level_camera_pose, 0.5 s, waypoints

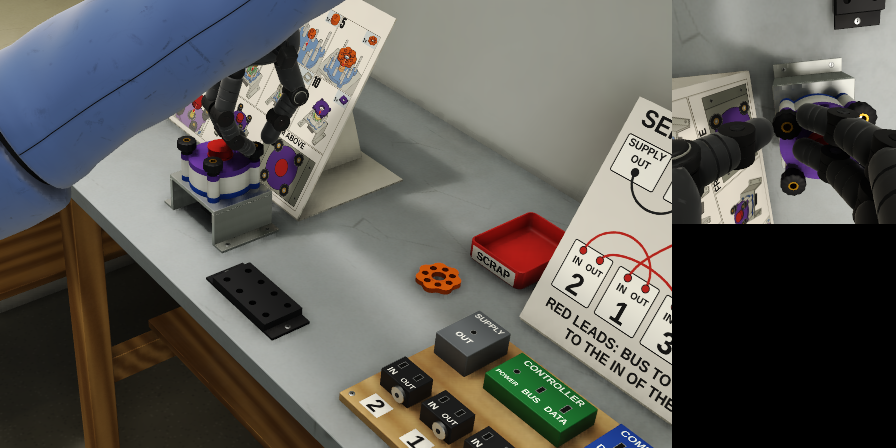R -67 696 1222, 0 100 1, -88 0 -48, 16, tips 0 -20 176, 15 19 178, -15 18 178. Camera 832, 3 56 83, 100 -5 0
R483674555500600501412500452016t500500500i500500500m500500500

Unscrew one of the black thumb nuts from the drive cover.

R483674555500600501409500542016t500501500i500500501
